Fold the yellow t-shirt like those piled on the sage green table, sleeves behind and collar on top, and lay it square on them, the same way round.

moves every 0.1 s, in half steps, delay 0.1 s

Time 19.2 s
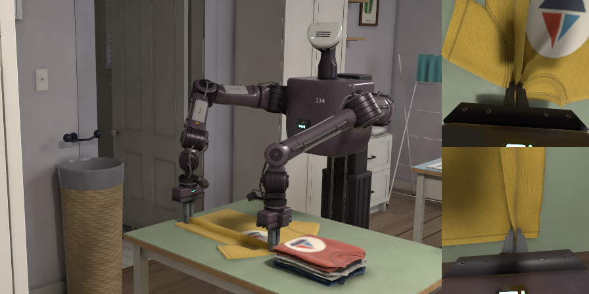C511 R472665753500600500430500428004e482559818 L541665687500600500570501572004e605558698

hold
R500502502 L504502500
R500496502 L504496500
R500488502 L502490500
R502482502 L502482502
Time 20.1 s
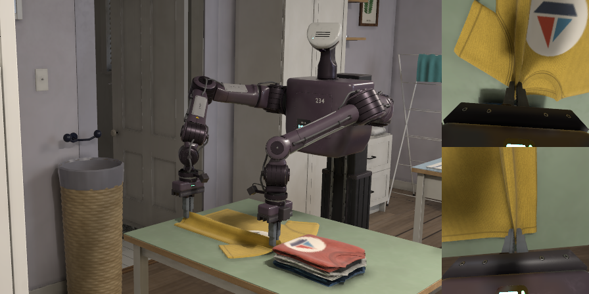C511 R472659753499600499431498428004e482556820 L541659686499600499569501572004e607555697

R498460500498500500500 L498460498498500502500
R500454500498500502500 L498456498498500502500
R500452500 L500450500498500502500
R498448500498500502500 L500448500498500502500
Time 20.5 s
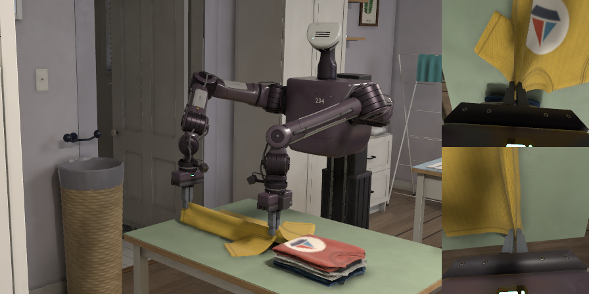C511 R471650753498600497431497428004e482552823 L540650686498600498569503572004e609551697

R498448498498500504500 L498448498498500502500e503472506
R498448498498500504500 L498448498496500504500e505472506
R496448498496500506500 L498448496494500505500e510474505
R496448498493500507500 L498448496494500505500
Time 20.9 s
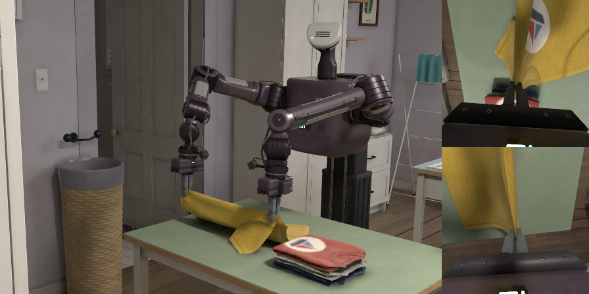C511 R470639752496600495431494428004e483547825 L539639685495600495569507572004e612544698

R496446498491500507500 L498446496493500507500
R496448496491500507500 L498448496491500507500
R497446494493500507500 L496448496491500507500
R494446496493500507500 L494448496491500507500
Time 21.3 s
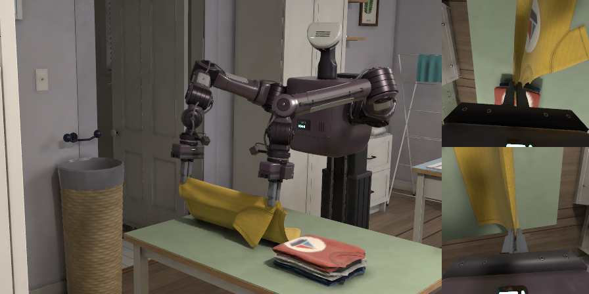C511 R469627751490599489431485429004e483542830 L538628684490599489569514571004e617539699

R494448496493500507500 L495448494493498507500
R495448494491500507500 L495448494493500507500
R495446494491500507500 L495446494491500507500
R492446495493500507500 L495446494491500507500e505476510
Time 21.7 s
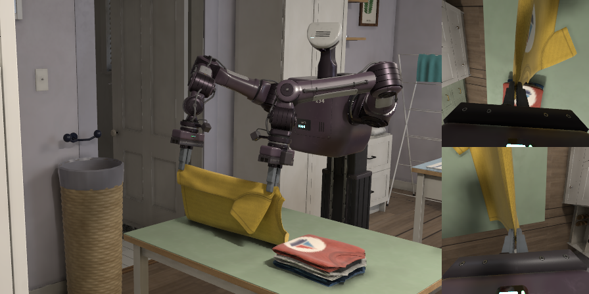C511 R467616749485597484432477430004e484537833 L537616682485597484567522570004e620535699

R493446493493500507500 L495446494493500507500
R495448492491500507500 L495446494493500507500
R493448491491500507500e512478505 L493448491491500507500
R493448493493500507500e516470501 L491448491491500507500
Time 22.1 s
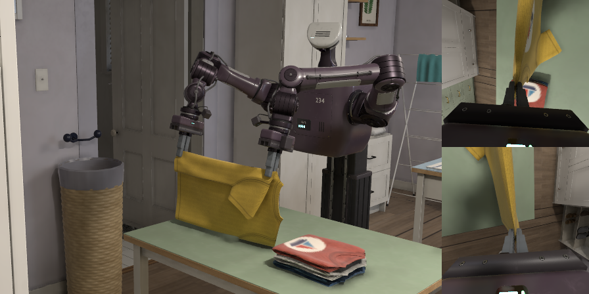C511 R465605747479595478434470431004e485534836 L535605680479595479566530569004e623530701

R493446491493500507500e518466499 L493446491491500507500
R493446491491500507500e516472501 L493446491491500507500
R493450493491500507500 L493450491494500505500
R491452493493500507500 L493452491494500505500
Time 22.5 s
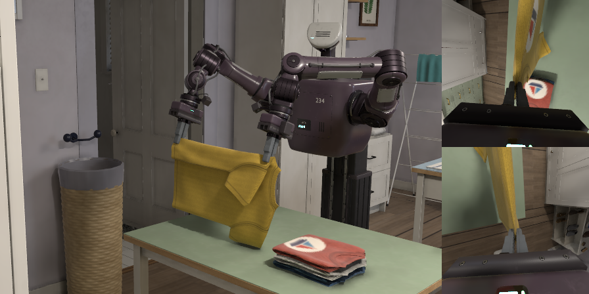C511 R463593745475593473436463433004e489527838 L533593678474593473564537567004e625526703

R491456493494500505500 L493456491494500505500
R493460491494500505500 L493462491494500505500
R495466494496500506500 L495466494496500506500
R496470496496500506500 L496470496496500506500
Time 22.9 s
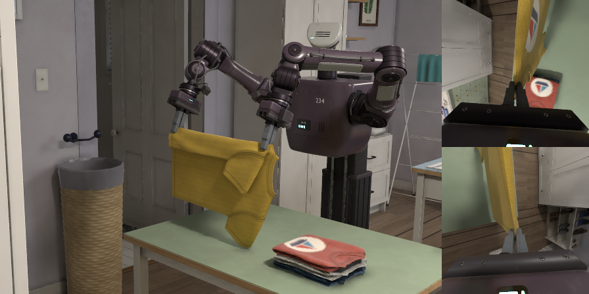C511 R461584743471590469437457435004e490524839 L531584676471590469563543565004e625524705

R496474496 L496474496496500504500
R496478498498500504500 L496478496496500502500e491488509
R498484498498500504500 L498482498498500502500
R500488500 L500486500498498502500
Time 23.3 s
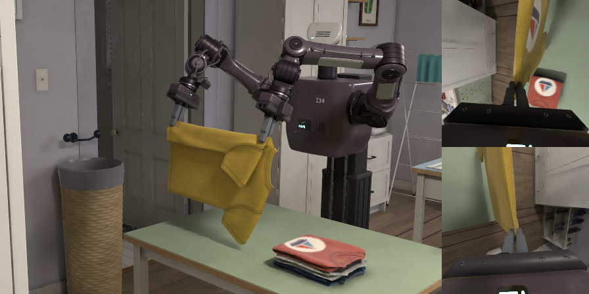C511 R460579742468589467439454436004e492522839 L530579675469589467562546564004e625522707

R500492500
hold
R502498502
hold
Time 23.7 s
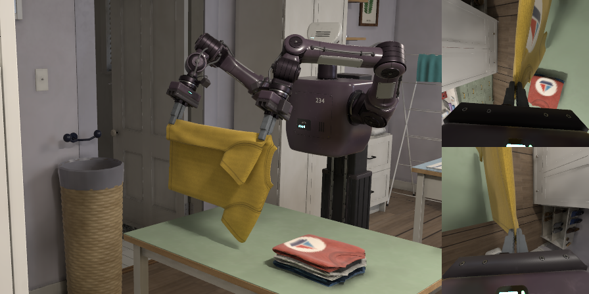C511 R460578742468589467439454436004e492522838 L529578675468589466561546564004e625521707

hold
hold
hold
hold
hold
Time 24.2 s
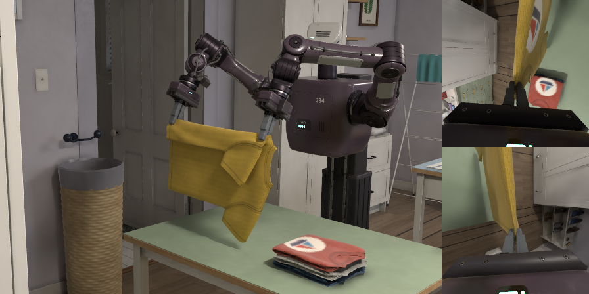C511 R460578742468589467439454436004e492522839 L529578675468589466561546564004e625521707

hold
R504500504 L504500504
R507502507 L507502507500502500500e500494504
R511504511500500498500 L511504511502502498500e501490508
R515506513502500496500 L515504513e501494506
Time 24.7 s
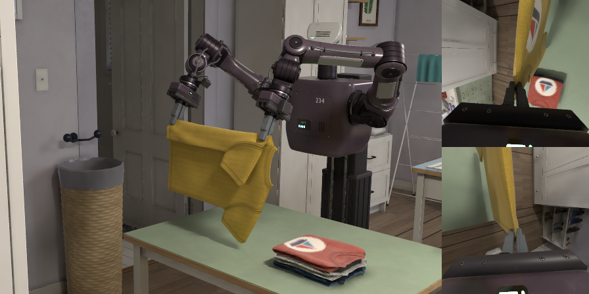C511 R460578742468589467439454436004e492522839 L530579675468589466562546564004e626520707

R517508515504500496500e502496498 L517508517504500498500e502498502
R518512520504500496500e506492502 L519512518504500496500
R522516522504500496500e505490506 L520516520504500494500
R522518522504502496500e502496504 L522516524506500495500
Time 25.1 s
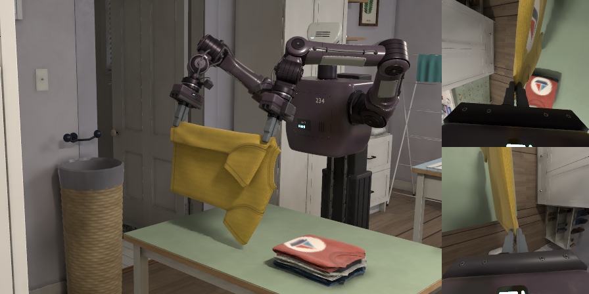C511 R463581745471590469437457435004e492521841 L533581678470590469563543565004e628519708

R522518524504500494500e498502502 L524518524506502495500
R522520524506500495500 L524520522506502495500
R522520522506500495500 L522522522504500494500
R522522522504500494500 L520524522504500496500
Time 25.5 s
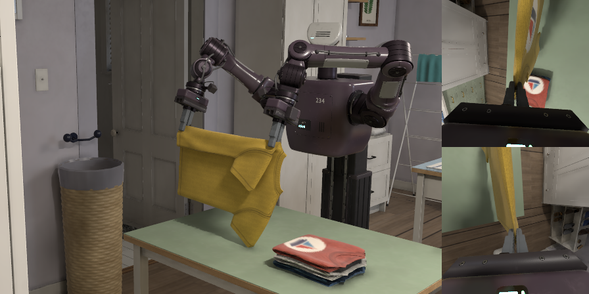C511 R468585750474593473436462433004e492521843 L538585683474593473565537566004e630520707

R520524522504500494500 L520524522506500497500
R520526522504500494500 L520524522506500495500
R520526520506500497500 L520526520504500494500
R518526520506500497500 L520526520504500494500
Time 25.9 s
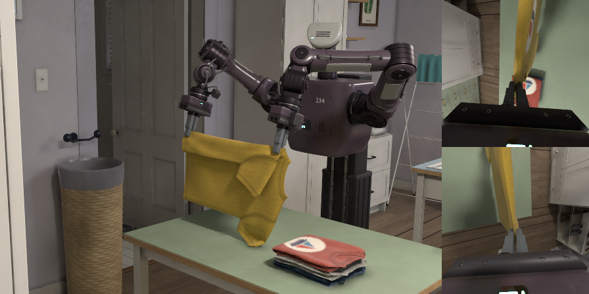C511 R472591754478595476434467432004e491523845 L542590687477595477566532568004e632522706

R518526520504500494500 L520526520504500494500
R518528520504500494500 L519528518504500494500
R518528520504500494500 L518528520506500495500
R518528520506500495500 L518528520506500497500
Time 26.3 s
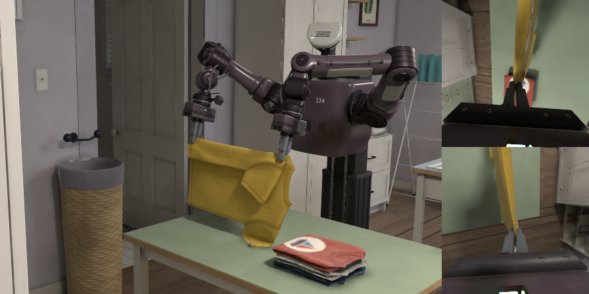C511 R476597758481596480433472431004e489525846 L546597691481596480567527569004e633524704

R518526520506500495500 L518526520504500496500
R520526520506500495500 L520526520504500494500
R520526522504500494500 L520526520506500495500
R520524522504500496500 L520524522506500495500e500504498
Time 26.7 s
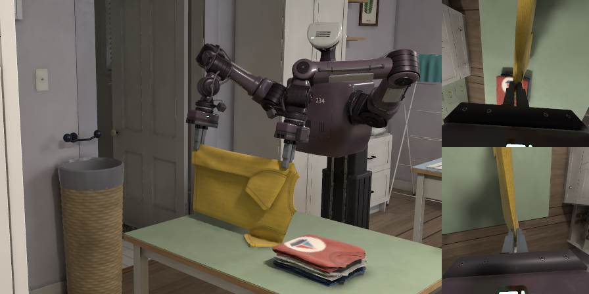C511 R480603762485598484432478430004e488527847 L549603695485598484568522570004e634526703

R522522522504500496500 L522522522504500494500
R522522524506500495500 L522522522504500494500
R522522524506500495500e498502500 L522522524504500496500
R522522522504500494500 L522522522504500496500
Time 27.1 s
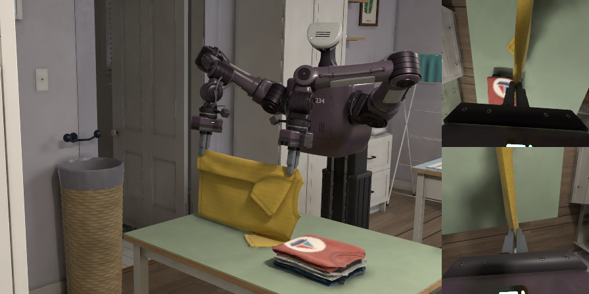C511 R484608767489599488432483429004e487529848 L554609700489599488569516571004e635528702

R522522520504500494500 L522522522506500495500
R520524522506500495500 L522524522506500495500
R520526522506500495500 L520524520504500494500
R518524520504500494500 L520526520504500494500
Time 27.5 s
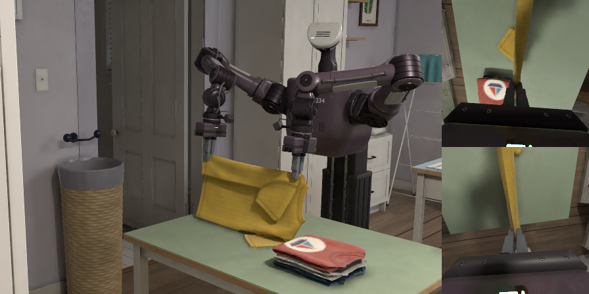C511 R489614771493599492431489428004e486531849 L558614704492599492569511571004e636530701

R518524520504500494500 L518526520506500495500
R518526520506500495500 L518526520506500495500
R517524517506500495500 L517524517506500495500
R515522513504500496500 L515522513504500494500
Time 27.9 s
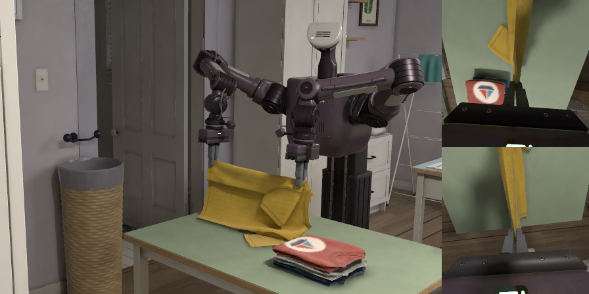C511 R493620775497600496431495428004e485533849 L562620708496600496570505571004e636532700

R513518513504500496500 L511518511504500496500
R509514511 L509514511
R507510507502500498500 L507510509502500498500e494498501
R506506504502500498500 L505506506
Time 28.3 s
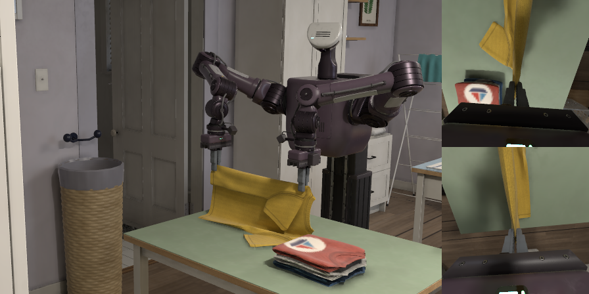C511 R495624777499600499431499428004e484535849 L564624711499600499570501572004e636534699

R504502504 L504502502
hold
R502500502
hold
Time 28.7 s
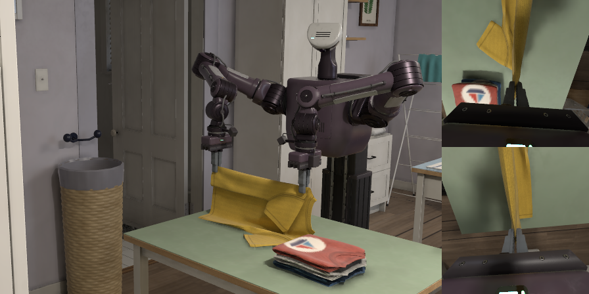C511 R496625778500600500431500428004e484535849 L565625711499600500570500572004e635534699

hold
hold
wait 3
R500502500 L500502500500500498500
R496506498502500498500 L498506498502500496500
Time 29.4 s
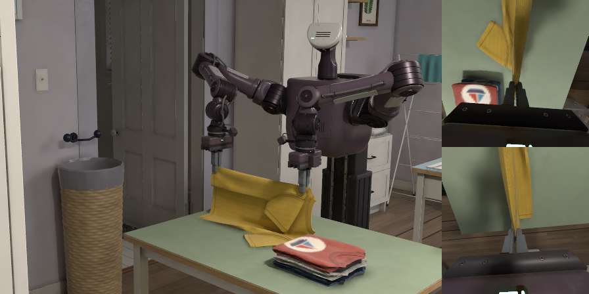C511 R495625778500600500431500428004e484535849 L565625711499600500570500572004e635534699

R493512493504500496500 L494512496504500496500
R493516491504500496500 L493518491504500496500
R491520489504500494500e498502470 L491520489504498494500
R487522489506500495500e499502464 L487522487506498495500
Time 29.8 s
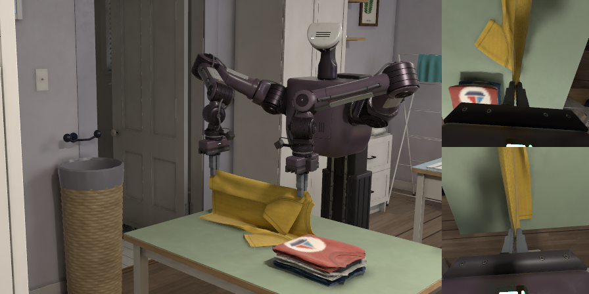C511 R494629776503600502431504428004e484536845 L563629709503600503570496572004e632535698

R485522487506500495500e499506462 L485524487506500495500
R485524485506500495500 L487526487506500495500
R485524485506500495500 L487524485504500494500
R487524487504500494500 L487522485504500494500
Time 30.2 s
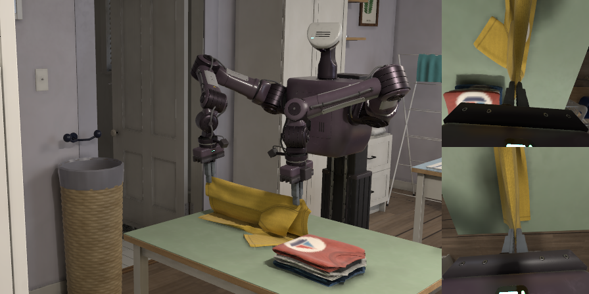C511 R490634773507599508431511428004e483537838 L560634706507599508569489572004e625537698

R485522485504500494500 L485522485506500495500
R485522485504500494500 L485522485506500495500
R485524485506500495500 L485524485504500494500
R485524485506500497500 L485524483504500496500
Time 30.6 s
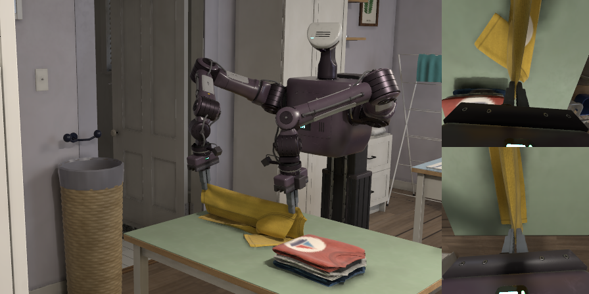C511 R487640769512599512432516429004e483540831 L556640702512599512568483571004e618540698

R485522485504500496500 L485524483504500496500
R485522485504500494500 L485522485504500494500
R485522485504500494500 L485520485504500494500
R485520485504500494500 L485520485504500494500
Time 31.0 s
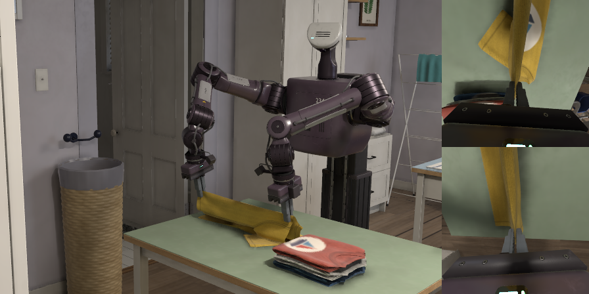C511 R483645765516597516432522430004e484543822 L552645698516597516568477570004e610544699

R487518485504500496500 L487518487504500496500
R491514487504500498500 L491514489504500498500
R495510494504500498500 L495510492502500498500
R496506498502500498500 L498506496502500498500
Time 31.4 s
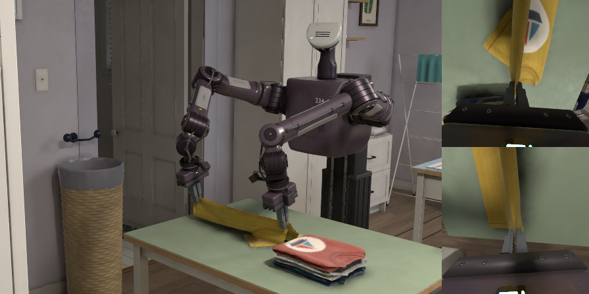C511 R480649762518596519433526431004e486547815 L549649695518596519567473569004e603548701

R498502500 L500502500
hold
R502498502
hold
hold
